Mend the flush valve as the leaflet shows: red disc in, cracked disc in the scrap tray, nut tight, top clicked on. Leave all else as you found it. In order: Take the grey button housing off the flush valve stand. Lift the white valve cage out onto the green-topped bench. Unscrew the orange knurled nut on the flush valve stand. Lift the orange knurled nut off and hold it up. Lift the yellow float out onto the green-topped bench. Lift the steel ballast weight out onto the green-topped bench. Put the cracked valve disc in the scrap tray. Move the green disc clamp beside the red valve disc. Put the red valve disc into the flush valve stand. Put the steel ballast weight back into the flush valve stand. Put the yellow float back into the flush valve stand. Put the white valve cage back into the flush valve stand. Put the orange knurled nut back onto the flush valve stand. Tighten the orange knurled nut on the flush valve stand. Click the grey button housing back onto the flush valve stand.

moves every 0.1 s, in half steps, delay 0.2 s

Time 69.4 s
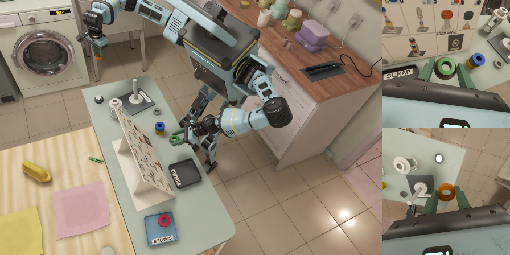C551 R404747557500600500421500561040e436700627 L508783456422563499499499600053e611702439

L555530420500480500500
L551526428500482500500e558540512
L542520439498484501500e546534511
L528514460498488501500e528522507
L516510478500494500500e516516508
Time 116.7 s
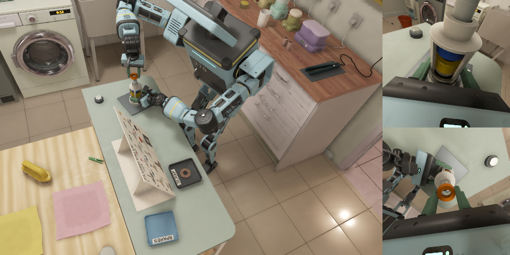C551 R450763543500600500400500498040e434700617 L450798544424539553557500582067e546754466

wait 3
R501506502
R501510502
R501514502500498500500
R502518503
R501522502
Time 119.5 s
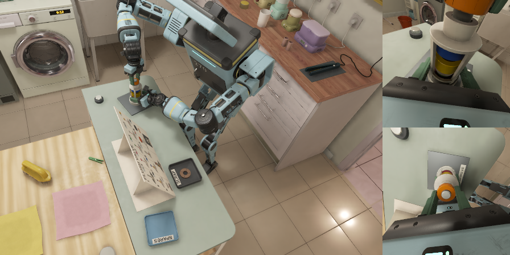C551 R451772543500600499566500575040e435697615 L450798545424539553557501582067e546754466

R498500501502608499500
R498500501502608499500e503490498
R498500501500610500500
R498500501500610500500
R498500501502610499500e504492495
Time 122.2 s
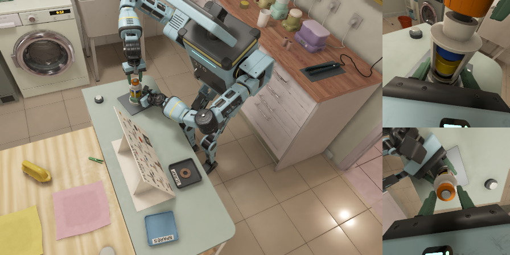C551 R451773543500600500412500453050e440684611 L450798545424539553557501582067e546754466

R500502500500392500500e488524507
R500500500500388500500
R500500500500388500500
R500500500502388499500
R500500500502388499500e491520504
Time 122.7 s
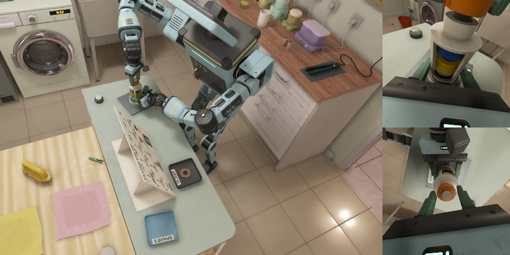C551 R451773543500600500480500402050e438689613 L450798545424539553557501582067e546754466

R500500500500388500500
R500500500499388498500
R500500500500388500500
R499500498500388500500e494516505
R500500500500388500500
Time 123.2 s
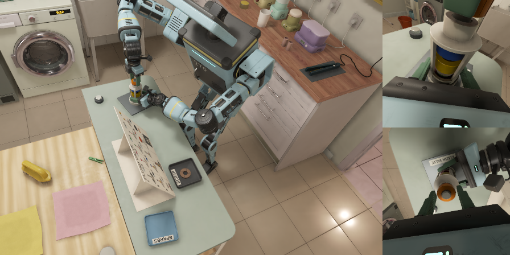C551 R451773543500600500576500435050e436693614 L450798545424539553557501582067e546754466

R500502500500388500500
R500500500500386500500e495514504
R500500500500388500500
R499500498500388500500
R500500500500388500500e496514501
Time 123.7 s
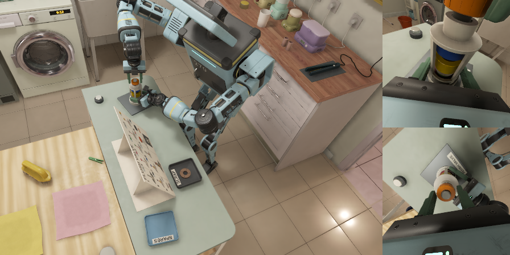C551 R451773543500600500593500536050e435697615 L450798545424539553557501582067e546754466

R500500500500388500500
R500502500500388500500
R500502500500388500500
R500500500500388500500e497512502
R500500500500388500500
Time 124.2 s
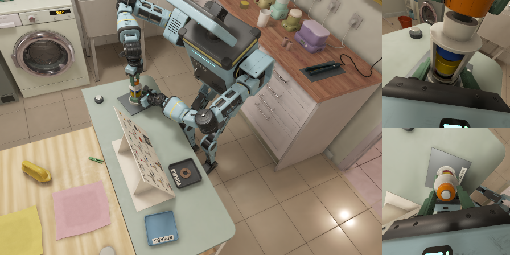C551 R451773543500600500513500599050e434699615 L450798545424539553557501582067e546754466

R500500500500388500500
R500500500500388500500e497510502
R500500500500388500500
R497500500500388500500
R500500500499388498500e498510504
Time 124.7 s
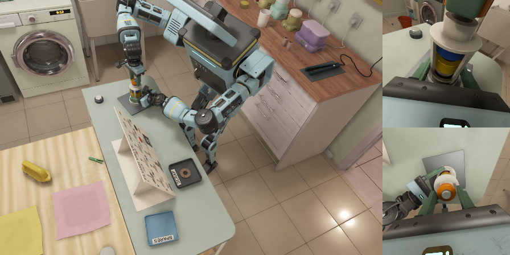C551 R451773543500600500420500560050e433702616 L450798545424539553557501582067e546754466

R500500500499394498486
R500500500500434500500
hold
R500500500500496500500
R500500500500508500500
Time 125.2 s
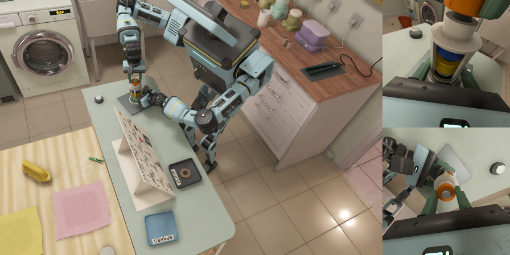C551 R451773543500600500402500483042e433703616 L450798545424539553557501582067e546754466

R500500500500548500492e500500500
R500500500500590500500
R500500500500608500500e502496496
R500500500500612500500
R500500500500612500500
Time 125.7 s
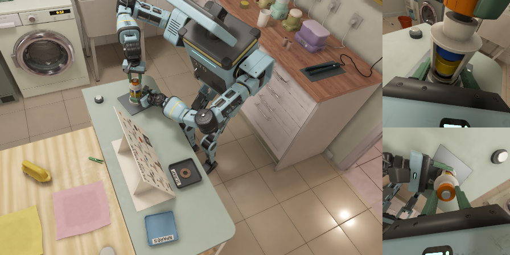C551 R451773543500600500404500526041e433702616 L450798545424539553557501582067e546754466

R500500500502612499500e502492496
R500500500500614500500
R500500500500614500500e502494499
R500500500502612499500
R500500500502612499500
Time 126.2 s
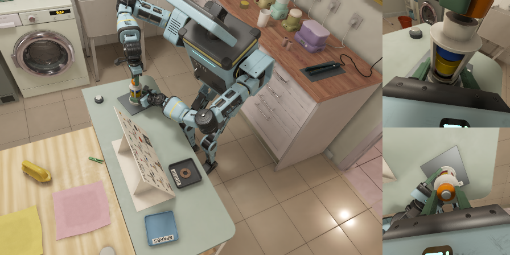C551 R451773543500600499477500597041e434700616 L450798545424539553558501582067e546754466

R500500500500612500500e502494499
R500500500500612500500
R500500500502612499500
R500500500502612499500
R500500500500612500500e502494499
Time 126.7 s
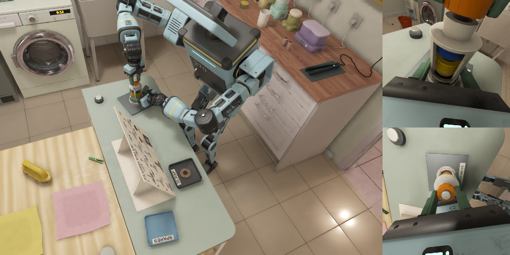C551 R451773543500600500574500567041e435697615 L450798545424539553557501582067e546754466

R500500500500614500500
R500500500500612500500
R500500500500612500500
R500500500500612500500e503490500
R500500500500612500500
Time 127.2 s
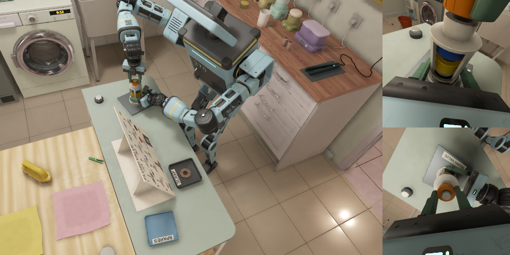C551 R451773543499600500595501468041e436694614 L449798545424539553557501582067e546754466

R500500500500612500500
R500500500500614500500
R500502500500614500500e504488499
R500502500500612500500
R500502500500612500500
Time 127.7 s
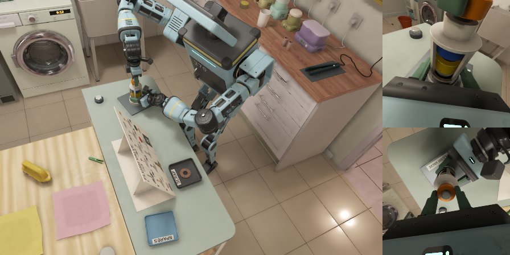C551 R451773543500600500516500401041e437690613 L449798545424539553558501582067e546754466

R500502500500612500500
R500502500500612500500e508484494
R500502500500604500500
R500502500500564500500
R500500500500522500500
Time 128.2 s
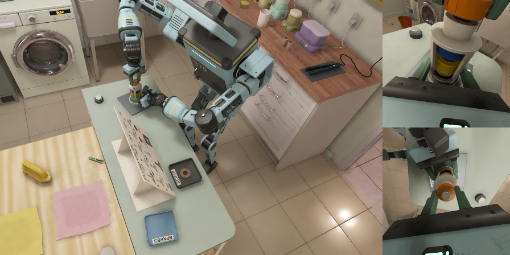C551 R451773543500600500422500438041e440685611 L450798545424539553557501582067e546754466

hold
hold
R500500500500500500510
hold
hold
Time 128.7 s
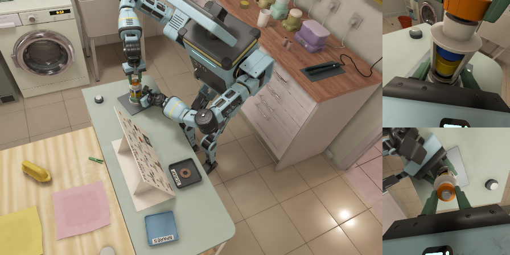C551 R451773543500600500412500453041e440685611 L450798545424539553557501582067e546754466

hold
R500502500500492500500
R500502500500452500500
R498500501500410500500e490520507
R498500501500392500500
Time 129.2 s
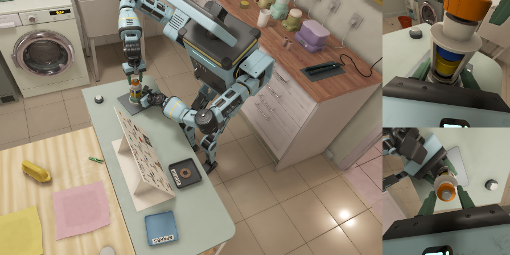C551 R451773543500600500413500451051e440685611 L450798545424539553558501582067e546754466

R500500500500388500500
R502500499500388500500
R499500498500388500500e491522504
R498500501500388500500
R500500500500388500500
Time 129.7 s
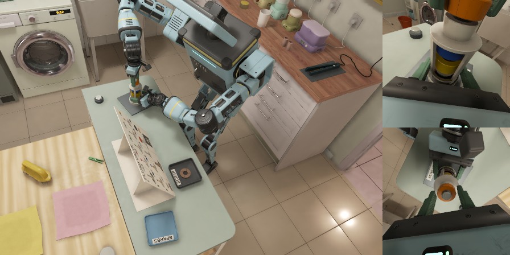C551 R451773543500600500501500400051e437691613 L450798545424539553557501582067e546754466

R500500500500388500500
R499500498500388500500e494516505
R500500500500386500500
R500500500500386500500
R500500500500388500500e495514504
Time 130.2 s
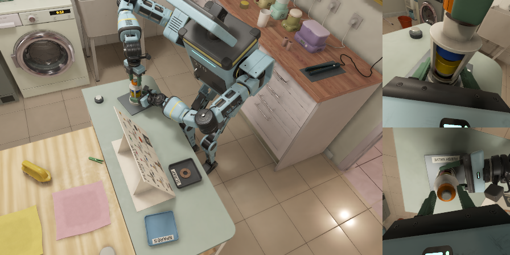C551 R451773543500600500588500453051e435694614 L450798545424539553557501582067e546754466

R500502500500388500500
R500502500500388500500
R499500498500388500500e496514501
R500500500500388500500
R500500500500388500500
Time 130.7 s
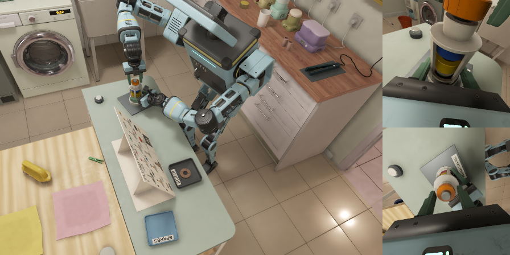C551 R451773543500600500583500555051e434698615 L450798545424539553557501582067e546754466

R500500500500388500500
R499500498500388500500e497510500
R500500500500388500500
R498500501500388500500e497512502
R500500500500388500500
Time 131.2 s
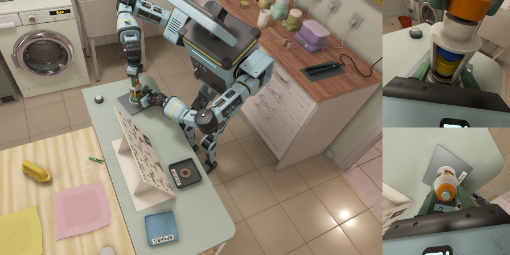C551 R451773543500600500492500600051e434700615 L450798545424539553557501582067e546754466

R500502500500388500500
R500500500500388500500e497512502
R500500500500388500500
R500500500500388500500
R499498498499396498485
